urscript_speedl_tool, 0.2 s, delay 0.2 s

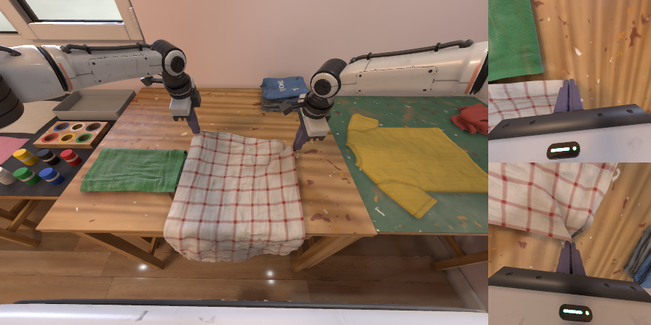R 183 431 428, 1 98 21, -8 -20 98, 2. L -173 415 494, 0 98 21, 1 -21 98, 2. Base. Camera 1303, 0 77 63, 100 0 0

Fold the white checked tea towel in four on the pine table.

speedl(in_tool([0.000, 0.000, 0.000, 0.00, 0.00, 0.00]), a=5) # right
rq_move(255) # right
speedl(in_tool([0.000, 0.000, 0.000, 0.00, 0.00, 0.00]), a=5) # left
rq_move(245) # left
set_base([-0.010, 0.000, 0.00])
